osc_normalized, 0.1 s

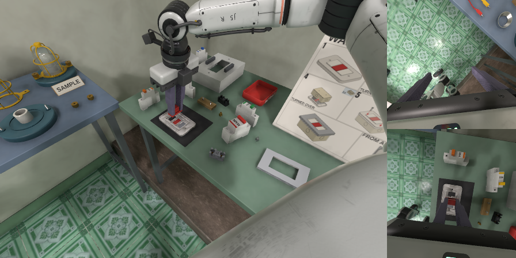R 550 -202 67, 12 3 -99, 29 -96 0, 23. L 380 360 176, 0 0 -100, 90 -44 0, 128. Base. Head -29 48. Camera 139 -38 455, 58 -33 -74, -49 -87 0

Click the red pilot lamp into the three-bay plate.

[-0.014, 0.001, -0.057, 0.012, -0.007, -0.014, 0.99, 0.000, 0.000, 0.000, 0.000, 0.000, 0.000, -1.00, 0.000, 0.000, 0.000, 0.000, 0.000]
